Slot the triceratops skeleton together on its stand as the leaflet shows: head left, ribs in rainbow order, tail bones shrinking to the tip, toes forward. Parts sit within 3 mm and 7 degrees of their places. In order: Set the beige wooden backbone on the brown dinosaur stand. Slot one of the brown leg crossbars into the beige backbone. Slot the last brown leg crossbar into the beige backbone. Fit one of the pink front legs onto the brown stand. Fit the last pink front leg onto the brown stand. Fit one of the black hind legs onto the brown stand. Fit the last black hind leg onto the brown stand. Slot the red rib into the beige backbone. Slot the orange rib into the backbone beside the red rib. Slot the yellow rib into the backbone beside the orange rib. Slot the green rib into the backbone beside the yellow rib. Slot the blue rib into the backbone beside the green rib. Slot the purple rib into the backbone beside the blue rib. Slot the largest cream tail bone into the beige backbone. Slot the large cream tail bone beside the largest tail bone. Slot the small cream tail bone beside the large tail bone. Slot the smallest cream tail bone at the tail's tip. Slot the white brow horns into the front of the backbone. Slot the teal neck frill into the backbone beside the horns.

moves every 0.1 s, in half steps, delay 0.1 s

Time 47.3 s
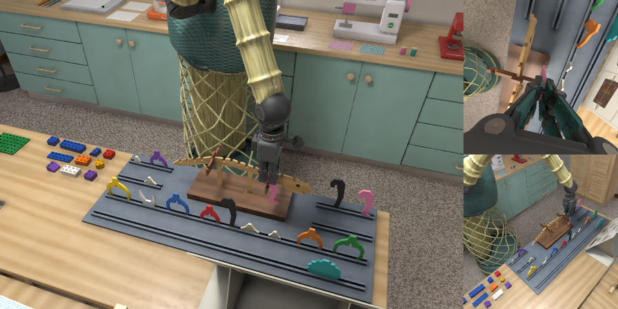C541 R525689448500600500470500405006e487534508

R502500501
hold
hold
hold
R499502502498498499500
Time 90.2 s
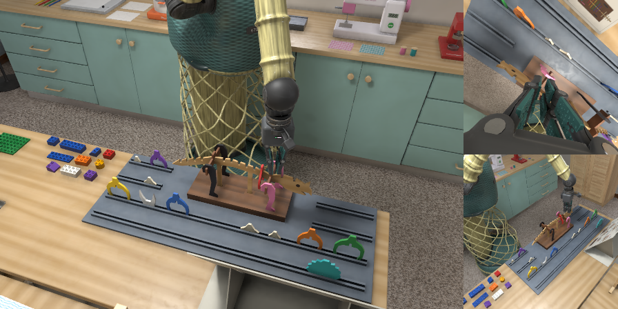C541 R531681450499600499400499491010e510530523

R526512462499464497500
R526512462501464498512
R526512460500464500500
R528514461498464499500
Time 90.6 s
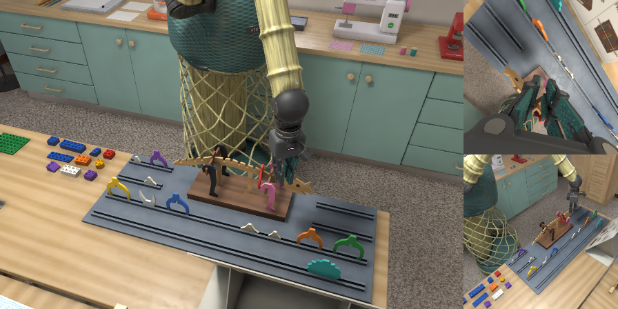C541 R536684441500600500407500464022e508536516

R527514463498464499500
R526514462498464499500
R526514460498464499500
R527516463500464500500
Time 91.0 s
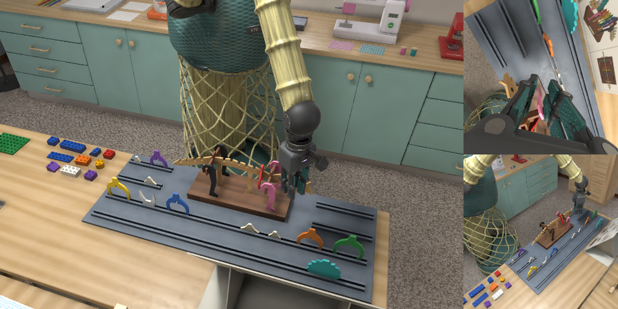C541 R542688433500600499420500440022e506543509

R527516463500464500500
R526516462498464499500
R525516464499464497500
R525518464499464497500
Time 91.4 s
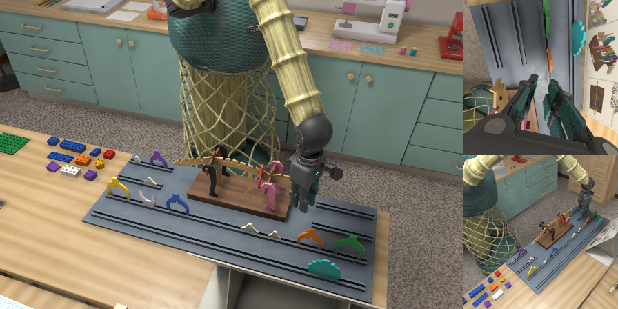C541 R547691426500600500437500423022e505549503

R525522464498464499500
R524526466498466499500
R522532474500468500500
R513532479500474500500
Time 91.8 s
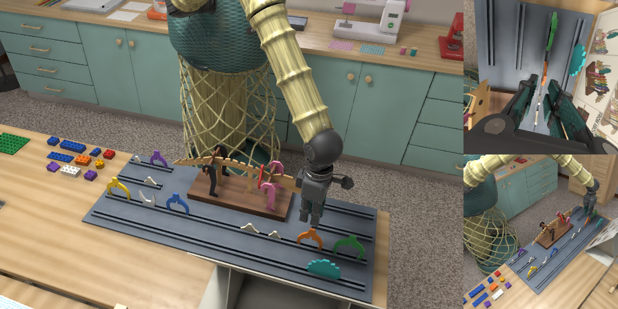C541 R553697417501600500462500408022e503562495

R508526490498484499500
R503516499498494499500
R501506503
R500502500
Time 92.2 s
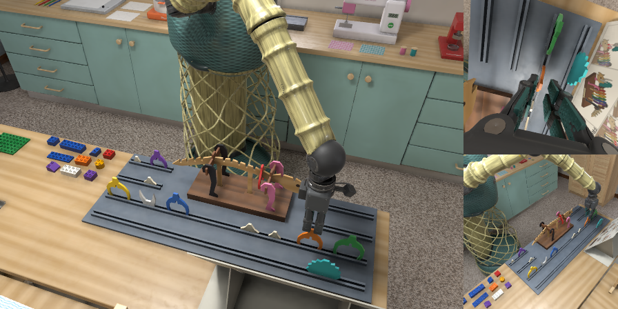C541 R554701416501600500469500405022e503566493

R500502500
hold
hold
R500512500499498502500
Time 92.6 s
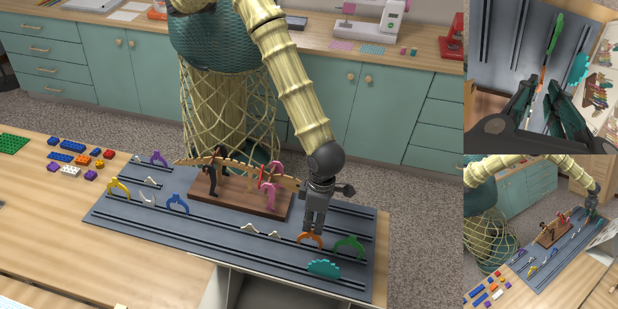C541 R554701416501600500469500405022e503566493

R500528500
R502538501
R502534501
R499524502
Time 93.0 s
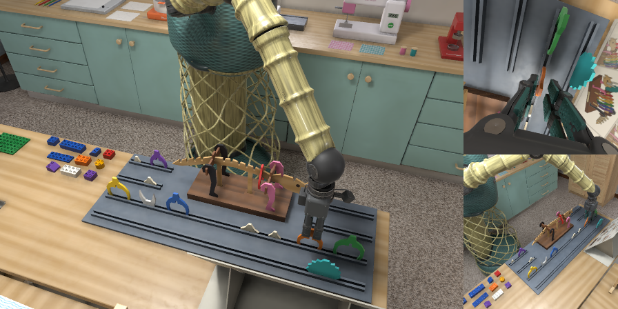C541 R554708416500600500470500405022e505569492

R499514502
hold
hold
R500498500502500501478
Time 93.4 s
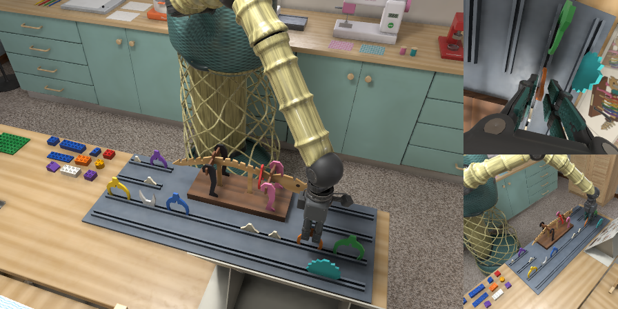C541 R554710416500600500470500405022e505572492

R500500500
hold
hold
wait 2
R499490502
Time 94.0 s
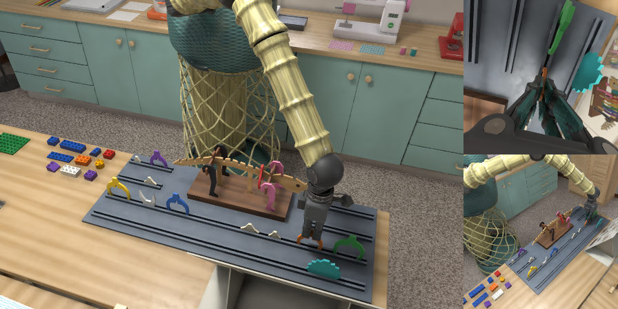C541 R554710416500600500470500405006e505572491

R499474502
R500450500500508500500
R499432502500520500500
R495426509500528500500
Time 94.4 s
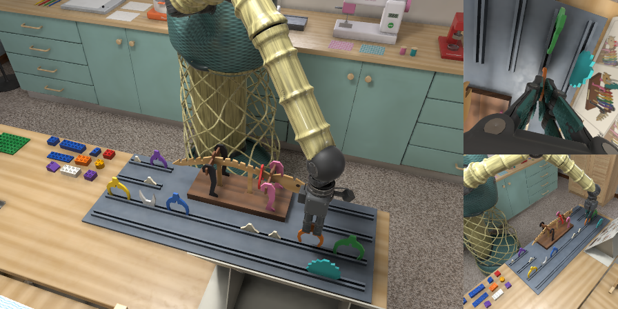C541 R554703416500600500465500406006e504568493

R489428515500534500500
R479432525501536503500
R473438535501538503500
R469446542502536501500
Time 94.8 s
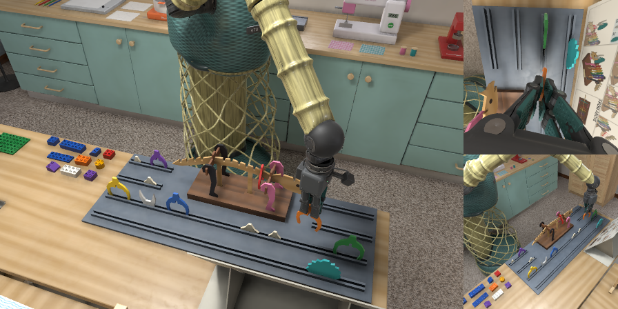C541 R550687421500600500440499420006e504551502

R465452547502536501500
R462458550502536501500
R461462552502536501500
R461464552502536501500
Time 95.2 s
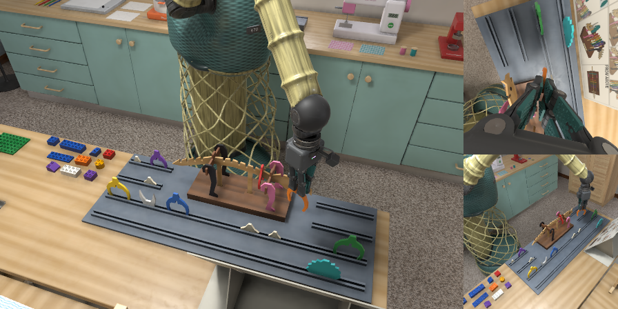C541 R542677432500600500420500440006e502538511

R459466552502538501500
R458468555502538501500
R458470555501536503500e507452555
R458472555501536503500e509456554
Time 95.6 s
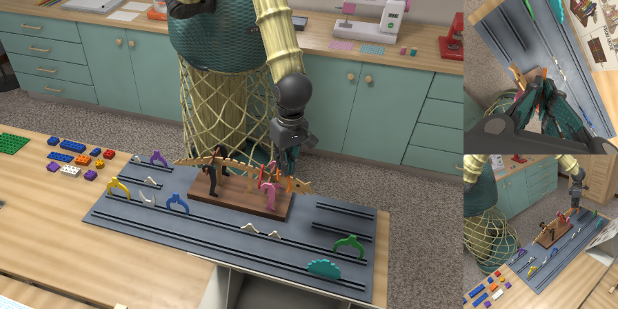C541 R533671442500600500408500461006e502529519

R459476558502536501500e504458550
R455482558502536501500e499462546
R455490558502536501500
R458506555500536500500
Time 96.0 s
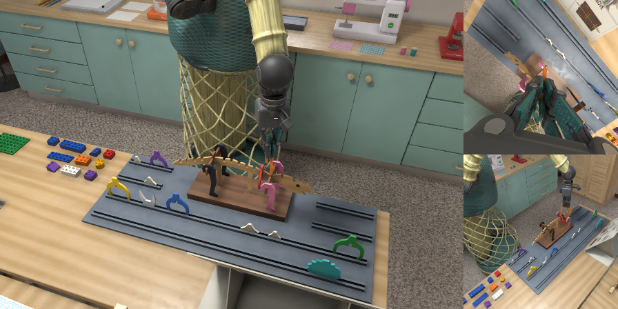C541 R523666456500600500400500491006e502518532

R462524548499536502500
R471548535501536503500
R485562520502534501500
R493566508502530501500
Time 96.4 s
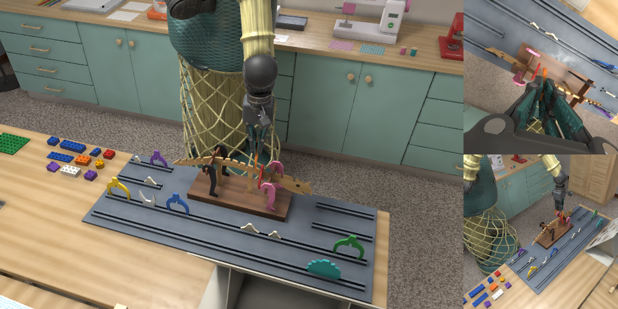C541 R516675464500600501402499518006e505519533

R497556503500526500500
R499538502500516500500
R499522502
R500510500
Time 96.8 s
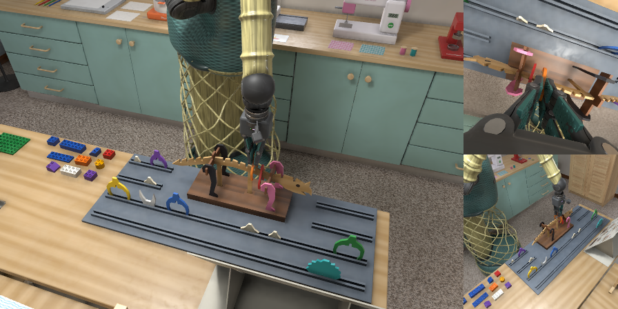C541 R516684464499600501405499530006e509524528

hold
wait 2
R500500500
hold
hold
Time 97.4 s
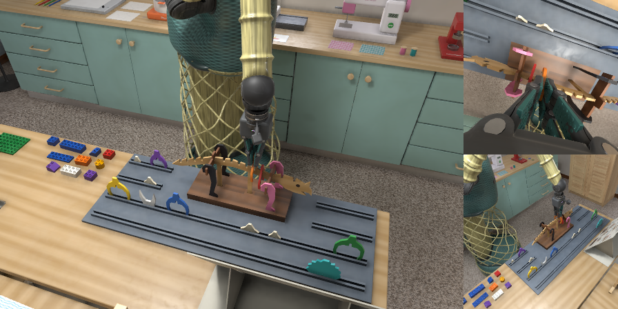C541 R516685464499600501405499530006e509525527

hold
R500502500498502499500
R501506498496502501500
R501508498
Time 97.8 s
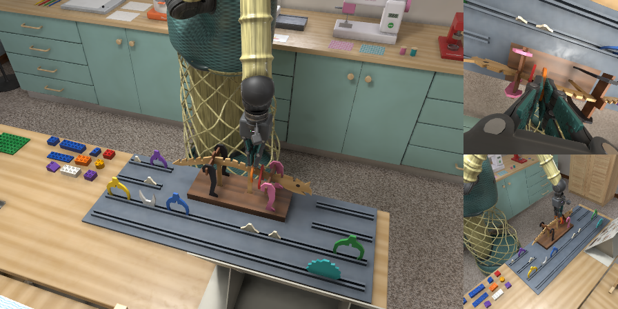C541 R516685464500600500405500531006e509525527

R500510500
R500510500
R500510500
R500508500
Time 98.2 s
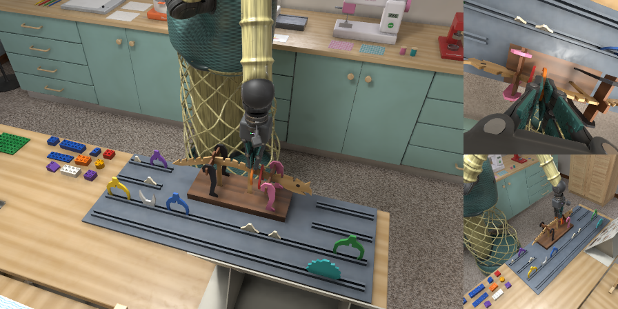C541 R516687464499600499405499531006e509526526

R502508501
R502508501
R499508502
R499510502
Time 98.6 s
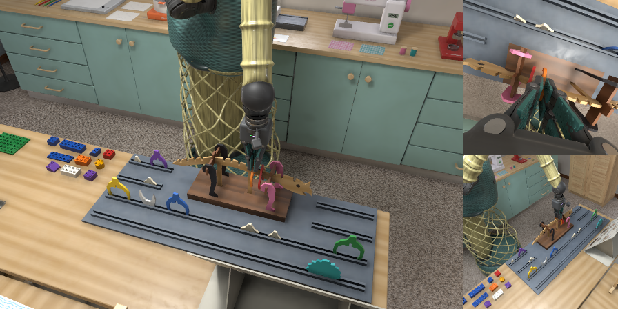C541 R516690464499600499405499531006e510528525

R500510500
R502510501
R502508501
R500506500
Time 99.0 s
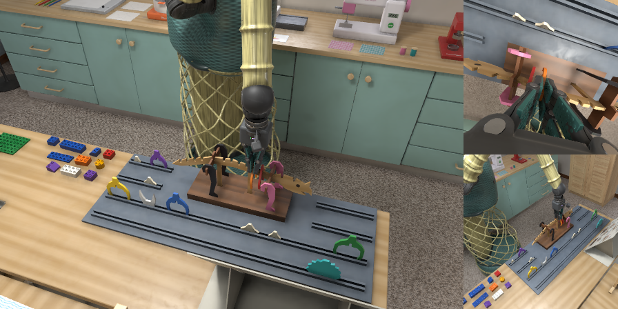C541 R516692464499600499405499531006e510529524

hold
hold
hold
R500500500500500500510
R500500500500500500504
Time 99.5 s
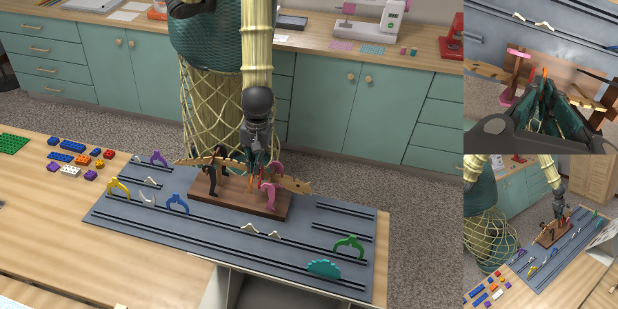C541 R516692464499600499405499531006e510530523

R500496500
R502486501
R501468503
R499446502
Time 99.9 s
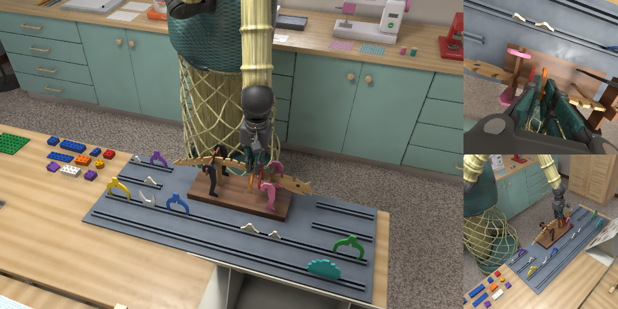C541 R516691464499600499405500531010e510529524

R496434501500498500500
R481438500500490500500
R462454500500480500500
R435476499500472500500
